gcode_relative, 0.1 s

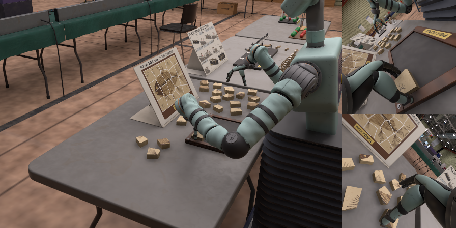R 451 -300 106, 0 0 -100, 100 -9 0, 81, tips 13 -10 103, 18 89 104, 3 90 105. L 448 207 36, -9 -2 -100, -16 99 -1, 60, tips 13 -3 105, 18 -75 105, 3 -75 105. Base. Camera -55 1443 771, 41 -80 -44, -88 -47 2

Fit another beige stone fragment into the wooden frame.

T2 G91 G1 X0.1 Y0.6 Z4.5 A0.0 B0.0 C0.0 S59.7
